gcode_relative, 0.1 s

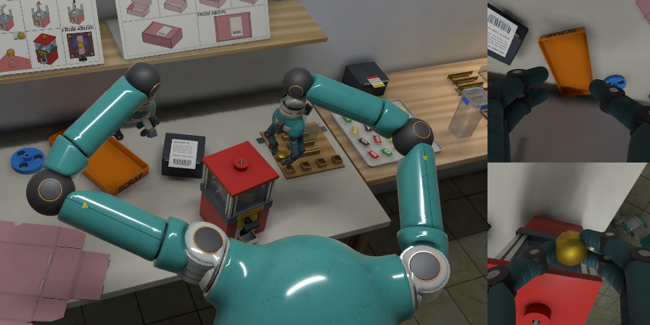R 469 53 239, 0 0 -100, -64 -77 0, 20, tips 0 -18 145, 12 19 147, -12 18 147. L 431 432 296, 30 17 -94, -56 83 -3, 40, tips 0 29 145, 12 -28 146, -12 -28 146. Base. Camera -659 239 1318, 71 -6 -70, 3 -99 12

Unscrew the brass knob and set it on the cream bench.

T1 G91 G1 X2.3 Y-6.5 Z-18.4 A0.0 B0.0 C-4.0 S5.2
T2 G91 G1 X0.0 Y0.0 Z0.0 A0.0 B0.0 C0.0 S40.4
